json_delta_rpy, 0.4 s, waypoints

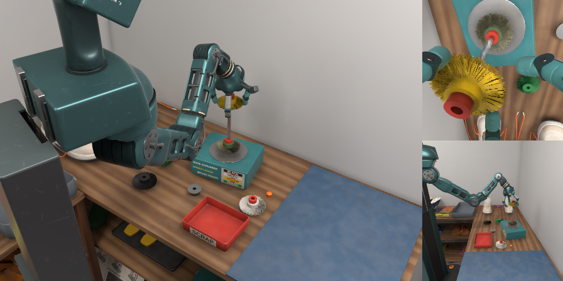R 579 286 1080, 14 14 -98, -96 25 -11, 81, tips 0 -55 152, 31 18 151, -48 28 152. Base. Camera -192 -639 1839, 48 64 -60, 80 -60 0

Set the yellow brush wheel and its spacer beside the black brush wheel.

{"arm": {"position": {"x": -12.8, "y": -0.4, "z": 2.0}, "rotation": {"roll": 0.1, "pitch": 0.0, "yaw": 0.0}, "grip": 0.45, "thumb": {"thumb_x": 0.0, "thumb_y": 14.1, "thumb_z": -1.5}, "index": {"index_x": -0.6, "index_y": -0.6, "index_z": -0.3}, "middle": {"middle_x": 17.0, "middle_y": -12.0, "middle_z": -2.0}}, "base": {"forward": 0.1, "left": 0.0, "turn_left": 0.0}}
